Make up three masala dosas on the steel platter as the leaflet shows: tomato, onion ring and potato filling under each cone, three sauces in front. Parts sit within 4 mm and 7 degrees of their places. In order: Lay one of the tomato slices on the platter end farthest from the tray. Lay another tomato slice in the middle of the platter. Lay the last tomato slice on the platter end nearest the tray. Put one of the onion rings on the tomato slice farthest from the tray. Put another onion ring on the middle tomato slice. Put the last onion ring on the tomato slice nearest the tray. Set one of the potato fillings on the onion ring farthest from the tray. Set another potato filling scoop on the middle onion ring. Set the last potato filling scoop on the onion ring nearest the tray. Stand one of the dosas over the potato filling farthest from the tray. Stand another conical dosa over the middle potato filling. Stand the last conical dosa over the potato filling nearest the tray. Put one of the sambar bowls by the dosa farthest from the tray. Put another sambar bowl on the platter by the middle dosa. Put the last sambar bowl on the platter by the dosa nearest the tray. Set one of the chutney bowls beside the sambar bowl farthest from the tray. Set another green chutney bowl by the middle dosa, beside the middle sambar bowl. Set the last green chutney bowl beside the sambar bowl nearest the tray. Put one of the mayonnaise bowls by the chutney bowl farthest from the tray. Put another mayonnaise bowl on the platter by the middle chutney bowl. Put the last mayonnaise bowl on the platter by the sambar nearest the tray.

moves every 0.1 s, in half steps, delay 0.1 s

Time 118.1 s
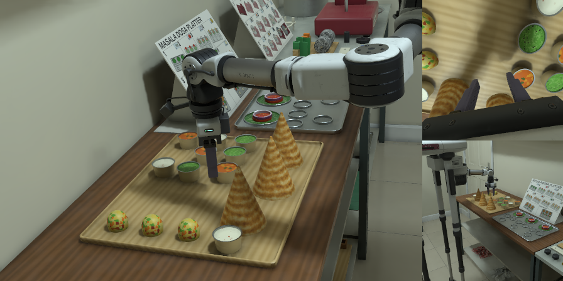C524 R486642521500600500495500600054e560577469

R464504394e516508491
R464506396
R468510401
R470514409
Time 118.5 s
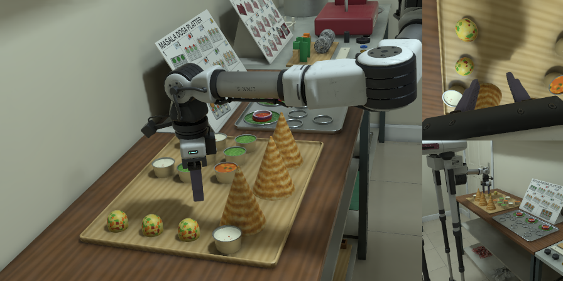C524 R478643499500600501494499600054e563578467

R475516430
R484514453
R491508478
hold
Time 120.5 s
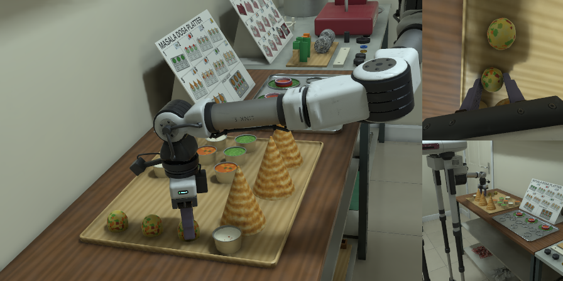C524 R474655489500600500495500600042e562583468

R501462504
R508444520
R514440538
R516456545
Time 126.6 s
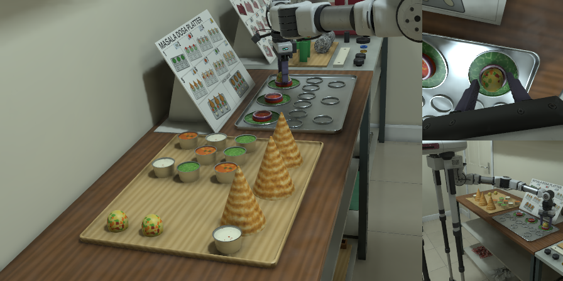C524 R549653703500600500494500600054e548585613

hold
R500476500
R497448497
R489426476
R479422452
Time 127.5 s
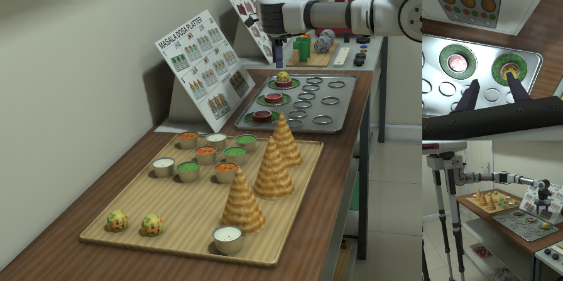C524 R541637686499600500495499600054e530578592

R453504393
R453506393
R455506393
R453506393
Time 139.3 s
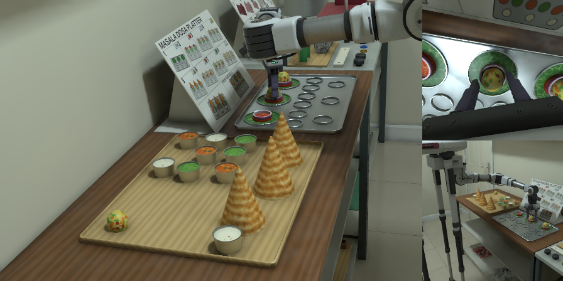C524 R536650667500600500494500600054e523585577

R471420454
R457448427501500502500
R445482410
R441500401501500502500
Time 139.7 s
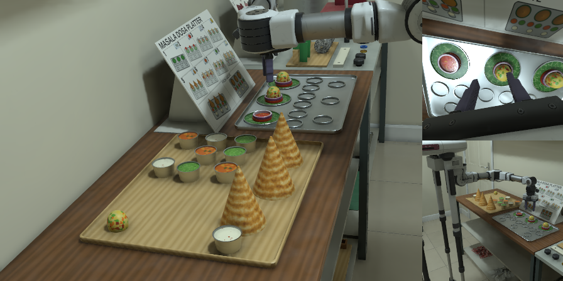C524 R530637656499600500495500600054e519579563

R440502399
R440504399499500502500
R440506399
R440506399499500502500e506504402
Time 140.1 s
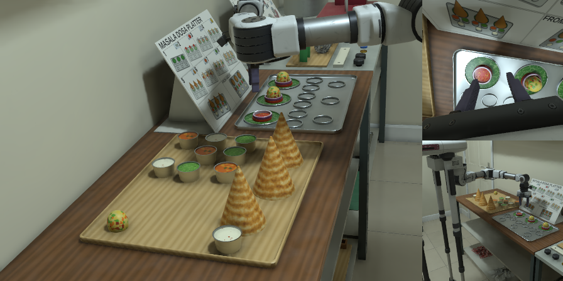C524 R517638635498600501495499600054e517578541

R440504399e511508407
R439504402499500502500
R441504401
R440504399499500502500
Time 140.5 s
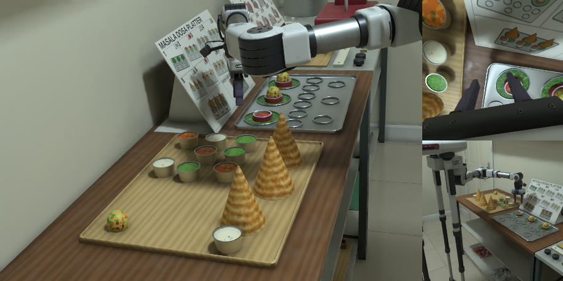C524 R504639614496600500495500600054e520579522

R440504399
R440504399499500502500
R440504399
R438504400499500502500
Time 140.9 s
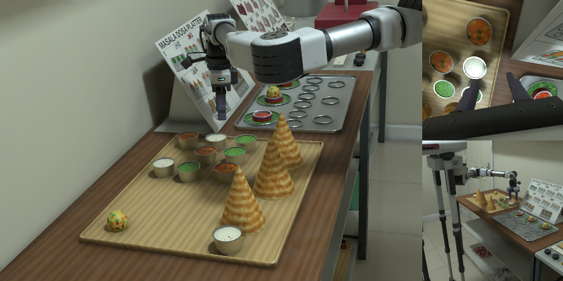C524 R492640593495600500495500600054e526578506

R438504400
R441504401499500502500e530506449
R441504401
R441506401499500502500
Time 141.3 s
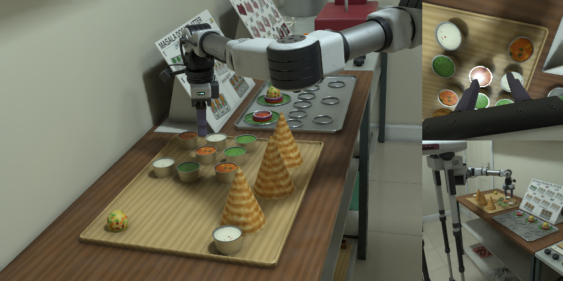C524 R479640573494600500495500600054e532579495

R440504399
R440504399499500504500
R440504399
R440504399
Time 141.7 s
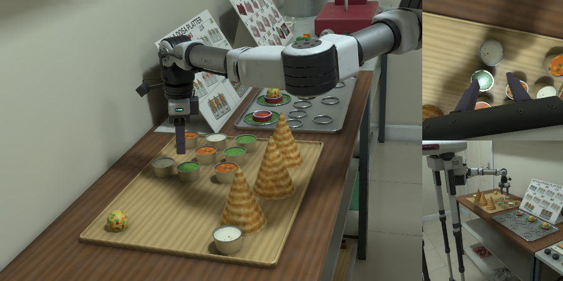C524 R466641552492600500495500600054e537578489

R441504401
R439504402499498502500
R440506399
R440506399499500502500
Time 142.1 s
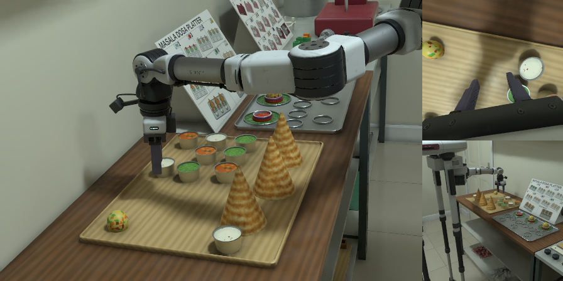C524 R453642531491600499494500600054e538579488

R441506401
R442508407499500504500
R449512415
R461514434
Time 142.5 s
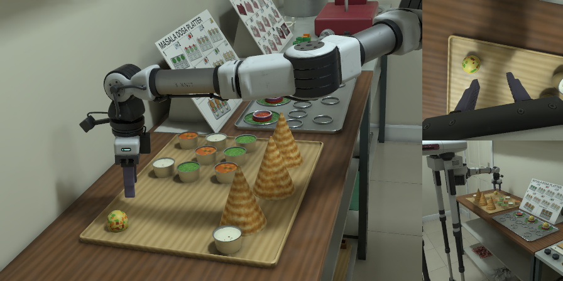C524 R441643510489599500494500600054e535580491

R473514458
R485510479
hold
hold
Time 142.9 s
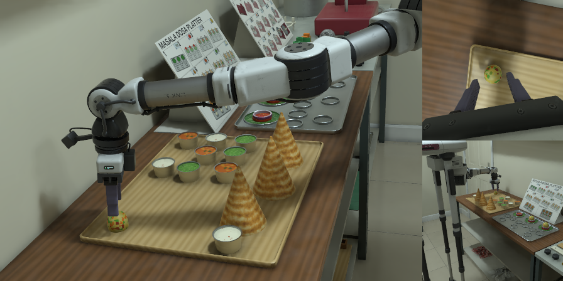C524 R436646502488599500494500600054e533581495

hold
R498512501500500500497
R498526501500500500496
R501536502
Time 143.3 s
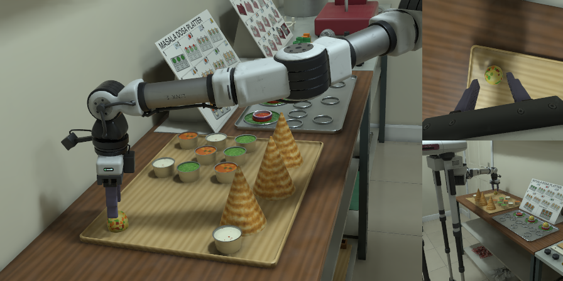C524 R435648502488599499494500600054e533582495

R501536502
R500528500
R500518500500500500497
R500510500
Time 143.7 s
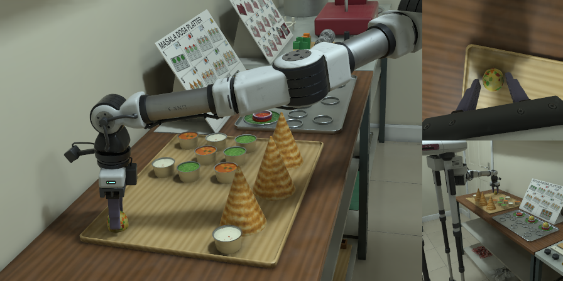C524 R436654502488599499494500600047e532585496

R500504500500500500497
hold
R500500500500500500497
hold
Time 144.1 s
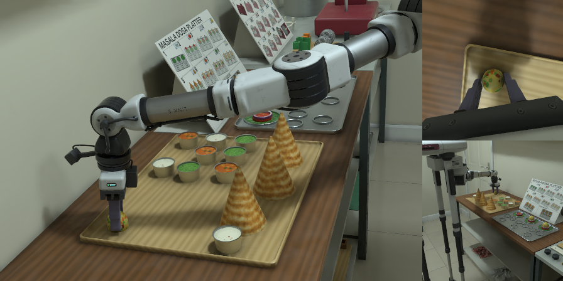C524 R436654502488599499494500600042e532585496

R500498500500500500497
R501482502
R501462504
R512444517
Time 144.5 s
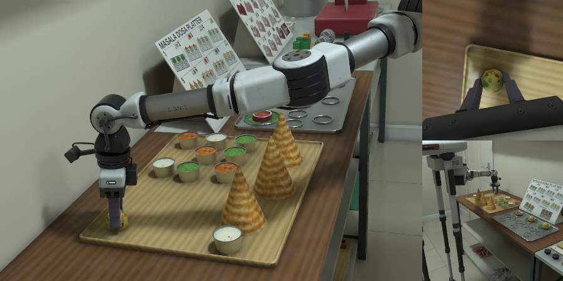C524 R436651503488599499494500600041e533583495

R523438533
R527454540
R526476536e518494478
R515494523
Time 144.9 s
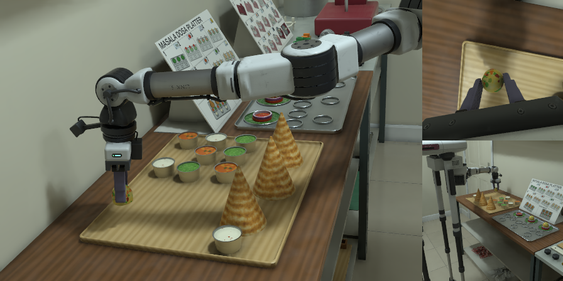C524 R441642510488599499494500600041e536579490

hold
hold
hold
R515500521
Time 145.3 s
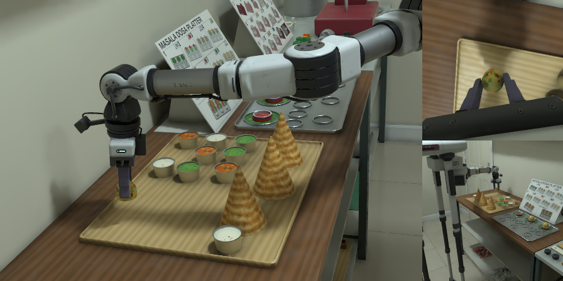C524 R441641511488599499494500600041e536579490

R530500545501500502500
R547498571
R558496587
R563496598
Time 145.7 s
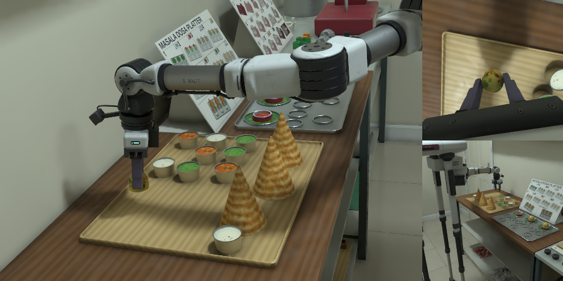C524 R451641524487599499494500600041e540579485

R565496597
R565496597
R565496597
R566496599e488504514
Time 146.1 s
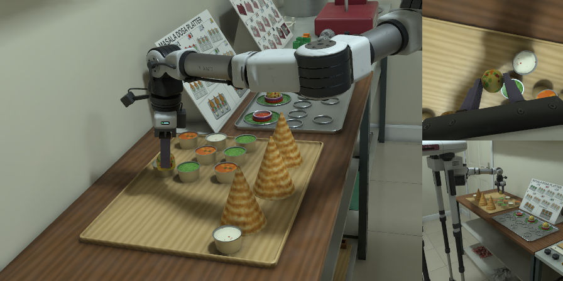C524 R464641544488599499494500600041e540577485

R566496599
R566498599502500499500
R563498598
R563496598
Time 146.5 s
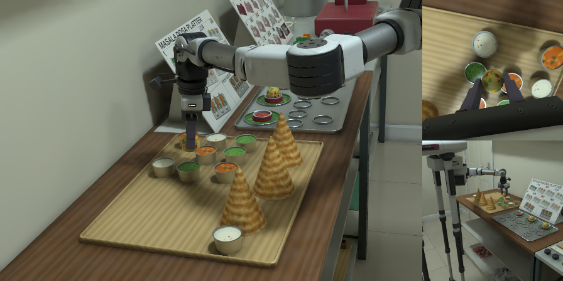C524 R478640565488599499494500600041e536578490

R565496597
R566496599
R566498599
R566496599
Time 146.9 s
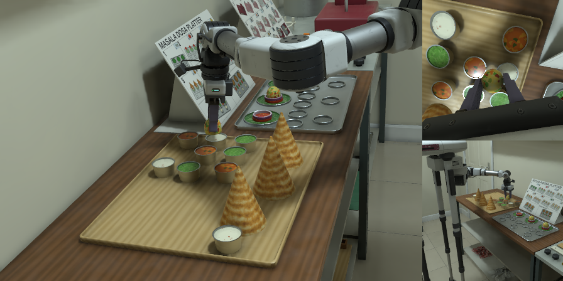C524 R492640585488599499494500600041e529577500

R565496597e466510567
R563496598e467510571
R565498597
R565498597
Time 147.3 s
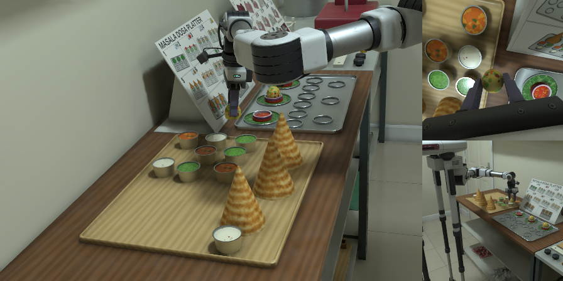C524 R506639605488599499494500600041e522579516

R565496597
R561500592502500499500
R555506586
R546526570
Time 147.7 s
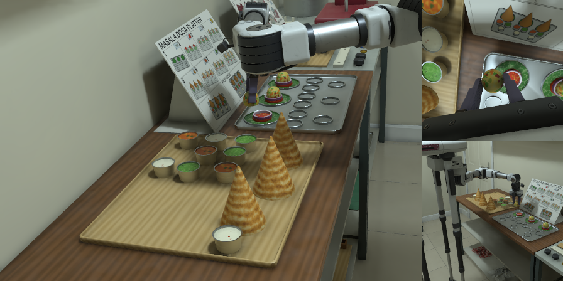C524 R519639625488599499494500600041e518579534

R534544550
R519552530
R508550512
R503540503
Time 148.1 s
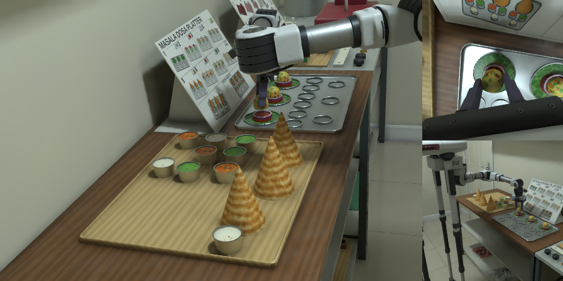C524 R524649632488599499494500600041e517584543

R500528500
R500514500
hold
hold
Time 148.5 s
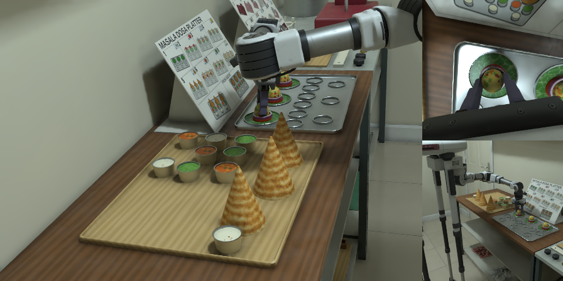C524 R524653632488599500494500600041e518586543

hold
R500500500500500500513
hold
hold
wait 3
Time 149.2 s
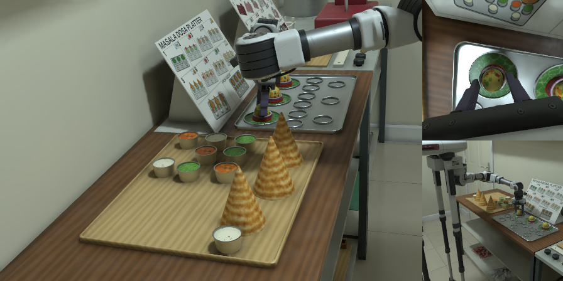C524 R524653632488599500494500600054e518586543

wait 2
R500478500
R499454496
R500430479
R504422457499500498500
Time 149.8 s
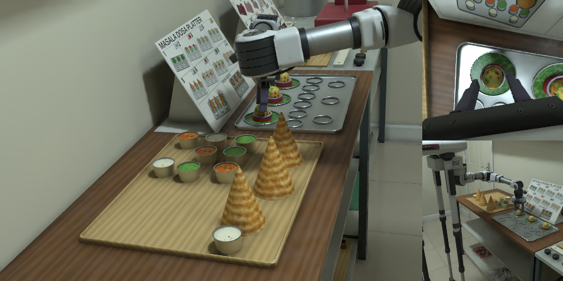C524 R524647631488599500494500600054e517582541

R506434431499500496500e505476434
R508454410501500496500
R509466399500500494500
R508468397
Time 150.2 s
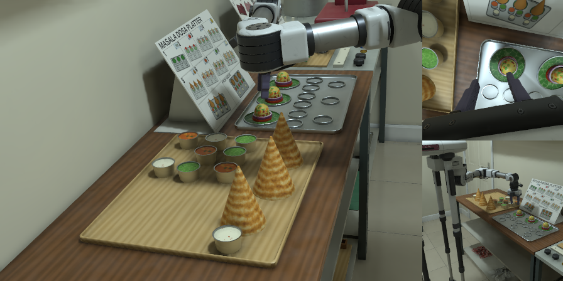C524 R525634616490600500494499600054e520578523

R510468397498500494500
R510470397498500494500
R508470397500500494500
R508470397500500494500
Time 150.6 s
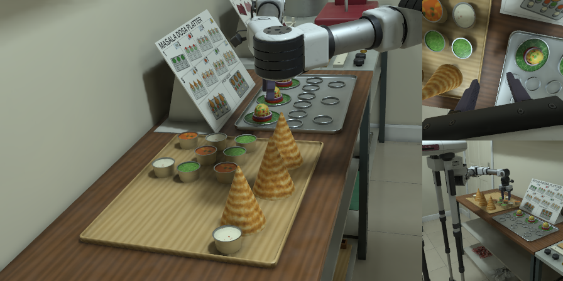C524 R527628594494600500494500600054e529575501

R510468397e566498402
R511472398499500496500e572504407
R510488403498500494500
R507504412498500494500
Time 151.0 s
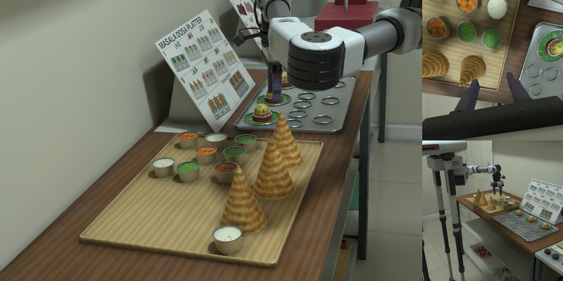C524 R529622573497600500494499600054e544575481

R504512432499500496500
R504512453
R503508476499500498500
hold
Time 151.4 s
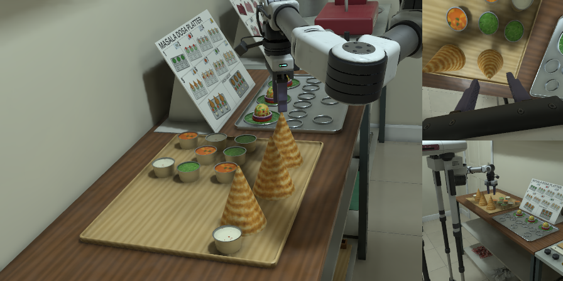C524 R530624560500600500495500600054e554578473

hold
R498500501
hold
hold
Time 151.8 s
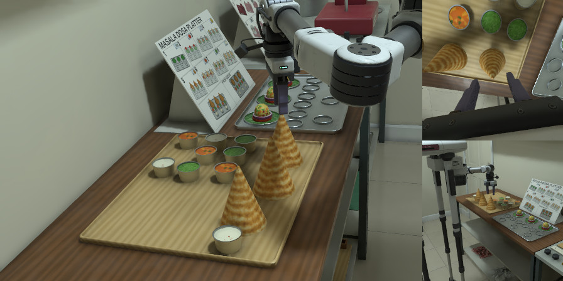C524 R530624560500600500495500600054e554578473

R500522500500500500497
R500544500
R500556500
R500556500
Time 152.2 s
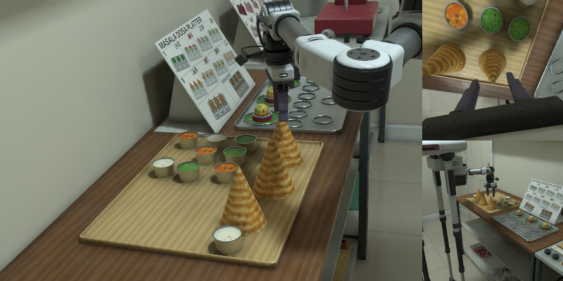C524 R530631560500600500495500600051e554581473

R500546500500500500497
R501534502
R500518500500500500497
hold
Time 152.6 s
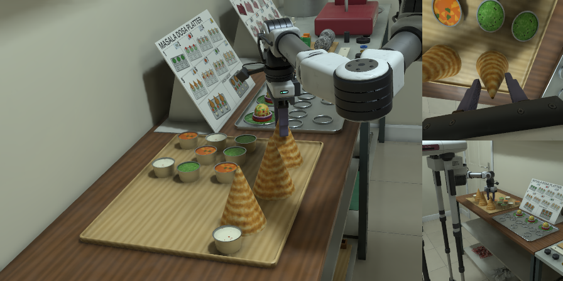C524 R530639560500600500495500600045e555585473

R500500500500500500497
hold
R500500500500500500497
hold
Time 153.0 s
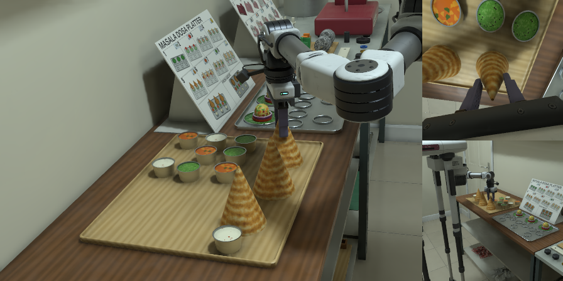C524 R530639560500600500495500600040e555585473

R502500499500500500497
hold
R500500500500500500497
hold
R500500500500500500497
hold
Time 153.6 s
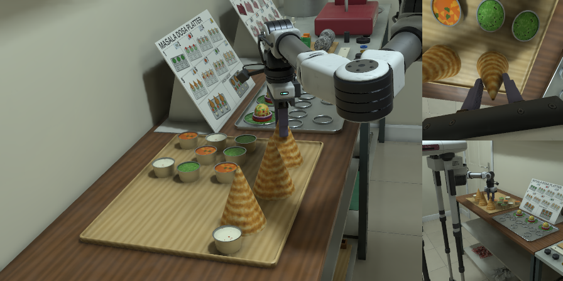C524 R530639560500600500495500600038e555585473

R500500500500500500497
hold
hold
R500500500500500500497
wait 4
R500496500
R500482500
R501466502500500500497e496490501
R500456508
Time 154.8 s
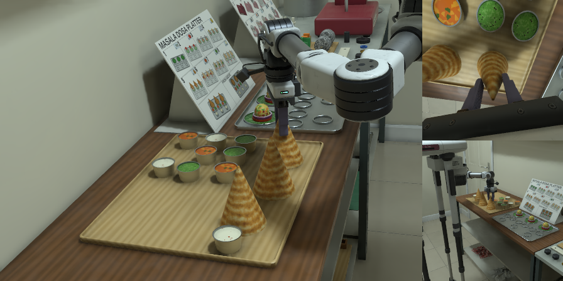C524 R530636560500600500495500600038e555583473

R501456518
R503462530
R506468540
R505480538
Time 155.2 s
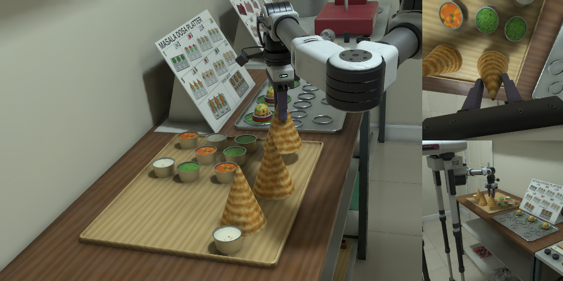C524 R531628565500600500495500600038e548579477

R504490532
R501496518
hold
hold
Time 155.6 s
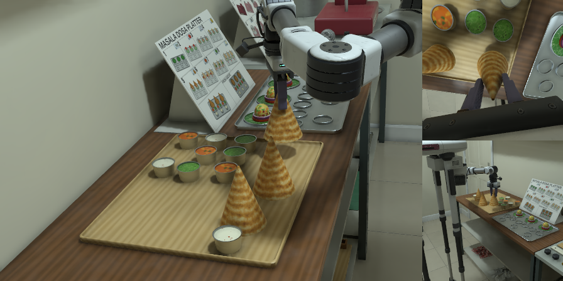C524 R532626570500600500495500600038e544578481

R503500516
R504498534
R506496555
R508494569
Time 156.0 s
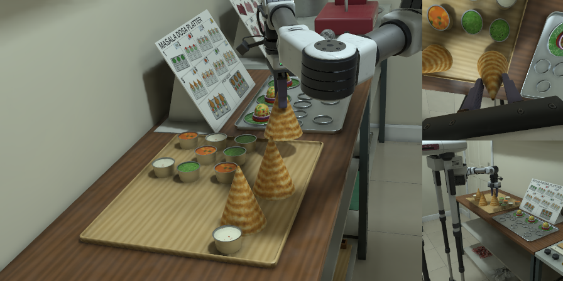C524 R532625575500600500495500600038e539577486

R512494586e437496582
R512494601e433496604
R513492611
R514490615
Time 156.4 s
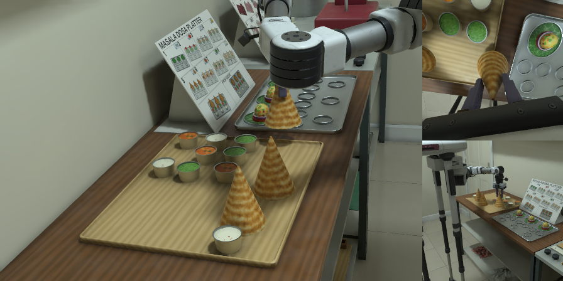C524 R534624593500600499495501600038e526575507

R516490614
R515492612
R513492613
R514492615e483494616
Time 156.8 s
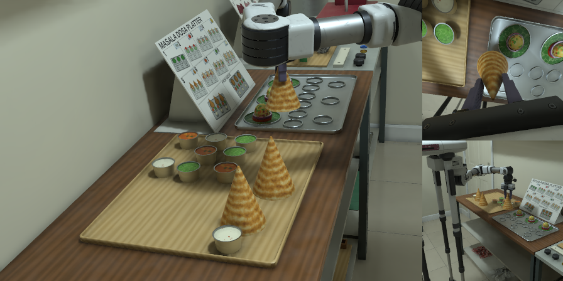C524 R538622617500600499495501600038e518572532

R514490615e492496619
R513490613
R513490613
R513492613
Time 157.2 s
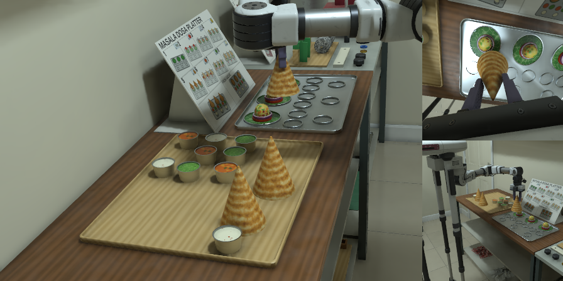C524 R541620641500600499495501600038e518570557

R513492613
R513492613
R513490613
R512490614
